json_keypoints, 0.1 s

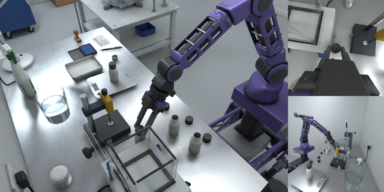R 639 -67 115, 52 5 -85, 7 -100 -2, 33. Camera 896 394 804, -36 -61 -70, -84 54 -3
{"arm": {"points": [575.8, -73.3, 216.8, 636.9, -40.8, 115.2, 640.5, -94.1, 114.4]}}

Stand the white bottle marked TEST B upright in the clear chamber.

{"arm": {"points": [576.1, -76.4, 257.9, 637.4, -46.8, 156.2, 640.6, -94.3, 155.5]}}
